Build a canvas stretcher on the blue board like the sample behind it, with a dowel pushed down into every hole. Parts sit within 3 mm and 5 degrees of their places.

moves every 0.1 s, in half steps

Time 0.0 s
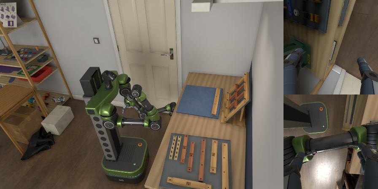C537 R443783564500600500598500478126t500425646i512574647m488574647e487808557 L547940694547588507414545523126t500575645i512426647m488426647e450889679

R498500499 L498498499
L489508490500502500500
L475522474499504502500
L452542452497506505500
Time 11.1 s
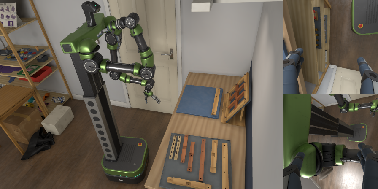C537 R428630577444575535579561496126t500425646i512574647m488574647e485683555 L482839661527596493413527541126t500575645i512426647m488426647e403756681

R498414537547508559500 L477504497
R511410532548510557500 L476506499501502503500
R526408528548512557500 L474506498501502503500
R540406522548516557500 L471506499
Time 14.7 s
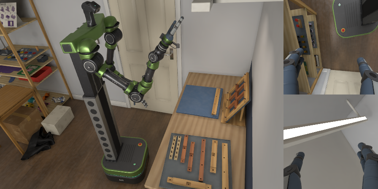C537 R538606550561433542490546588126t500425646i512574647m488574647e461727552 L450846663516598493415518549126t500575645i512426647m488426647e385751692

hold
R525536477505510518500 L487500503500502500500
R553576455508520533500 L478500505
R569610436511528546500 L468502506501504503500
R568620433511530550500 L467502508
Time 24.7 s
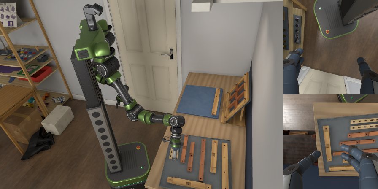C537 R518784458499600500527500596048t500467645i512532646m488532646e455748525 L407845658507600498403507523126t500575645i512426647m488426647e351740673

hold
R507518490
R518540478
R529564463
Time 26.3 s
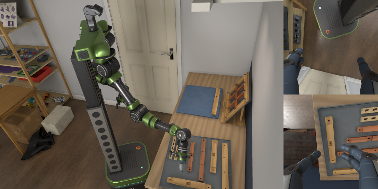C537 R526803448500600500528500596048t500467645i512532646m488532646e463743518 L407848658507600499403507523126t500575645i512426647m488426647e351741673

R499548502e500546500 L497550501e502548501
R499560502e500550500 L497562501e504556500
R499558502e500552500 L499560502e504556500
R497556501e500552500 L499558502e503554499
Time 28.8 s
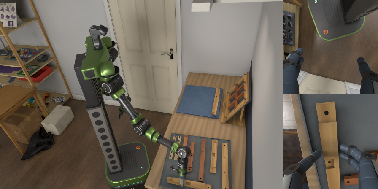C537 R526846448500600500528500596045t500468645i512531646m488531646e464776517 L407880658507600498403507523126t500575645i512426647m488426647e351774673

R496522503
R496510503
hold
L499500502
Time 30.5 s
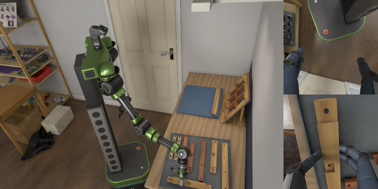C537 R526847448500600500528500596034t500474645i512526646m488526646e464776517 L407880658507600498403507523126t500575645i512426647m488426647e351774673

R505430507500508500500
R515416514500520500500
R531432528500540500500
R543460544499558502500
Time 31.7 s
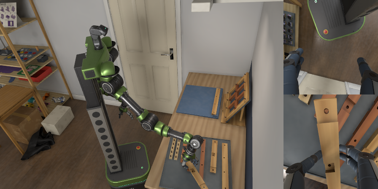C537 R543834470516599504594484529034t500474645i512526646m488526646e479766517 L407880658507600498403507523126t500575645i512426647m488426647e351774673

R505498549512552448500
R506498556508556453500
R503498566502562463500
R503498575500568473500
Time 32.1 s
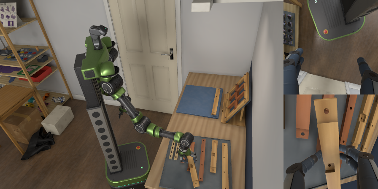C537 R545834480542591497591458496034t500474645i512526646m488526646e465778524 L407880658507600498403507523126t500575645i512426647m488426647e351774673

R501498580498572481500
R496498585497574487500
R491498587497574492500
R488498588497574496500
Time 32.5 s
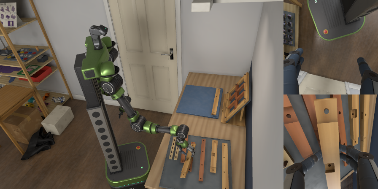C537 R545834495543587476577451459034t500474645i512526646m488526646e456784534 L407880658507600498403507523126t500575645i512426647m488426647e351774673

R485500590498574499500
R479498592502574501500
R474500594505574504500
R469498594508574506500
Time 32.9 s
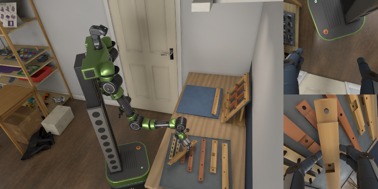C537 R541834510528588461552452429034t500474645i512526646m488526646e452787541 L407880658507600498403507523126t500575645i512426647m488426647e351774673

R467498595514574507500
R463496593521572508500
R460496590530568511500
R458498582539562510500
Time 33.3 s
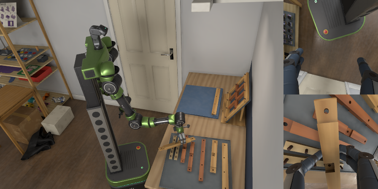C537 R535834527507594466519465408034t500474645i512525646m488526646e450788545 L407880658507600498403507523126t500575645i512426647m488426647e351774673

R459496574548556506500
R458496568552554503500
R455496574547554499500
R450498578536556495500
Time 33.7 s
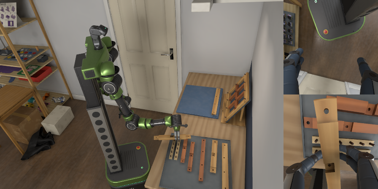C537 R528834540499600493487493401034t500474645i512525646m488526646e444789545 L407880658507600498403507523126t500575645i512426647m488426647e351774673

R455498574522550495500
R462498559510540498500
R478498536503524499500
hold
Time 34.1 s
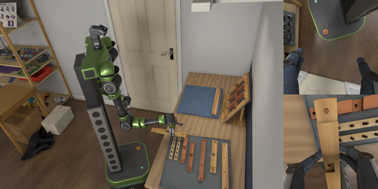C537 R522834550500600499465499406034t500474645i512526646m488526646e432792548 L407880658507600498403507523126t500575645i512426647m488426647e351774673

hold
R498500499502500501500
hold
hold
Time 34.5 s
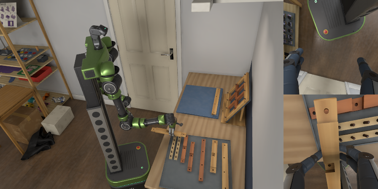C537 R522834550500600500464500407034t500474645i512526646m488526646e431792548 L407880658507600498403507523126t500575645i512426647m488426647e351774673

hold
B504503500
B511508500
B520514500
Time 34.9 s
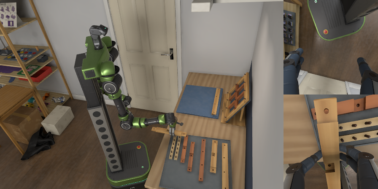C537 R523834552500600501465501406034t500474645i512526646m488526646e433792550 L409880660508600499403508523126t500575645i512426647m488426647e352774675

B528520500
B535525499
B541530499
B547534499
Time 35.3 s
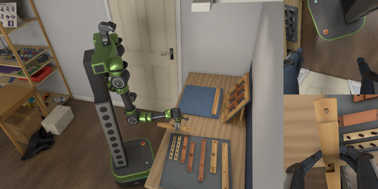C537 R537834566500600500464500407034t500474645i512526646m488526646e445792562 L423880674507600498403508524126t500575645i512426647m488426647e365774687

B551537500
B554538500
R502500501 B556540499
B557541499
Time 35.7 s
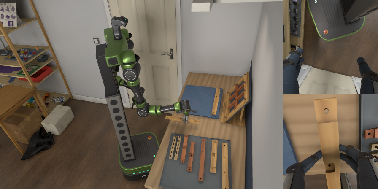C537 R558834586500600500464500407034t500474645i512526646m488526646e465792582 L443880694507600498403507524126t500575645i512426647m488426647e385774706

B557541499
B555540499
Rt500515496i500486496m500486496 B552538499
B548535500
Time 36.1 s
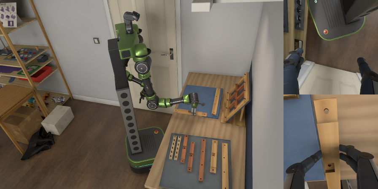C537 R578834606499600500464500407034t500474645i512525646m488525646e485792602 L464880715507600498403507524126t500575645i512426647m488426647e405774727

B543531500
B537526499
B531522499
B524517500
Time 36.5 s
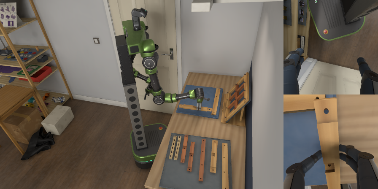C537 R591834619500600500464500407034t500474645i512525646m488525646e499792616 L477880728507600498403507524126t500575645i512426647m488426647e420774741

B515511500
B507505500
hold
hold
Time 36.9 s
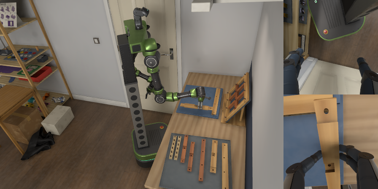C537 R593834621500600500464500407034t500474645i512525646m488525646e503792620 L479880730507600498403507524126t500575645i512426647m488426647e423774745

hold
hold
hold
hold
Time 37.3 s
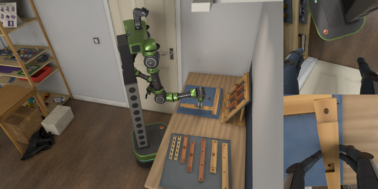C537 R593834621500600500464500407034t500474645i512525646m488525646e503792620 L479880730507600498403507524126t500575645i512426647m488426647e423774745

hold
hold
hold
hold
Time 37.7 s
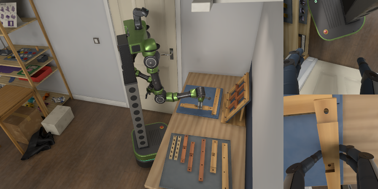C537 R593834621500600500464500407034t500474645i512525646m488525646e503792620 L479880730507600498403507524126t500575645i512426647m488426647e424774745

hold
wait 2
R495522506499500502500
R490544511499500506500
R487560514499502506500
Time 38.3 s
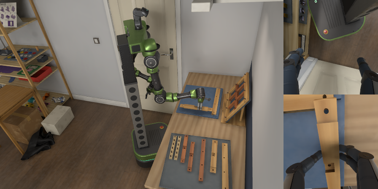C537 R593839622498600500464499407034t500474645i512525646m488525646e503792620 L479880730507600498403507524126t500575645i512426647m488426647e424774745

R490556511
R501544503499500502500
R513528495
R529512487
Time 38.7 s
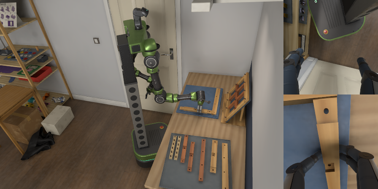C537 R593846623496600499464498407034t500474645i512525646m488525646e503792620 L479880730507600498403507524126t500575645i512426647m488426647e424774745

R539504484
R547500481
R550498480
R542498483
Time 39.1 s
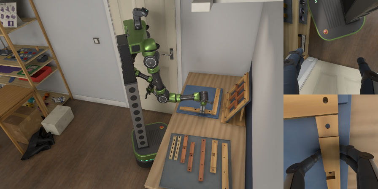C537 R599847620496600500464498407034t500473645i512525646m488525646e509791619 L479880730507600498403508524126t500575645i512426647m488426647e423774745

R534498485
hold
R514496494
hold
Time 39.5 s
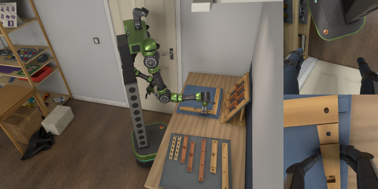C537 R602847619496600500464498407034t500474645i512525646m488525646e513790618 L479880730507600498403508524126t500575645i512426647m488426647e423774745

hold
hold
R503500499500502500500
R497502501501500503500
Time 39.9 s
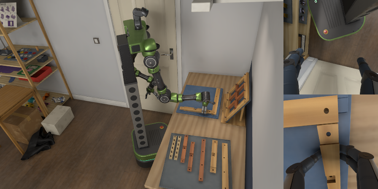C537 R602847619495600500463498407034t500474645i512525646m488525646e513790618 L479880730507600498403508524126t500575645i512426647m488426647e423774745

R492504503
R492504503503500504500
R501502498
R515502492
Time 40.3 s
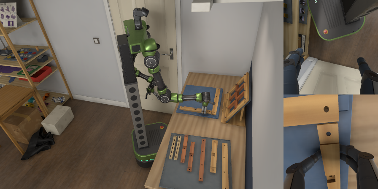C537 R602847620494600501464498407034t500473645i512525646m488525646e513790618 L479880730507600498403507524126t500575645i512426647m488426647e424774745

R529502487
R537502485
R543502481
R543502481
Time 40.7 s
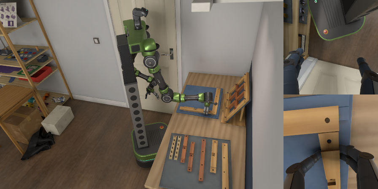C537 R606847618493600501464498407034t500473645i512525646m488525646e518789617 L479880730507600498403508524126t500575645i512426647m488426647e423774745

R539502484
R530502488
R520502492i500490497m500485495
Rt500513496i500493498m500489497
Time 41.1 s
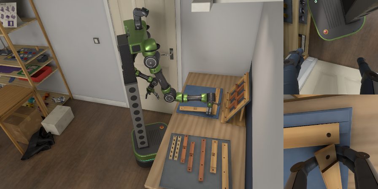C537 R611848616493600501464498407009t500487641i512513643m488513643e524787616 L479880730507600498403507524126t500575645i512426647m488426647e424774745

Rt500508498i500495500m500494500
Rt500506499i500495500m500495500
Rt500505500i500495500m500495500
Rt500504499i500495499m500495499
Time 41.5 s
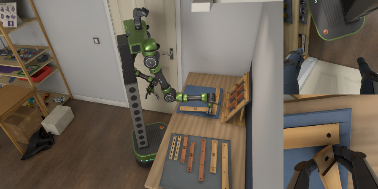C537 R611848616494600501464498407000t500495640i512508643m488509643e524787616 L479880730507600498403507524126t500575645i512426647m488426647e424774745

Rt500504499i500495499m500495499
R495498497t500504499i500496499m500495499
R487496496499500497500t500504499m500495499
R481496493499500493500t500504499i500496499
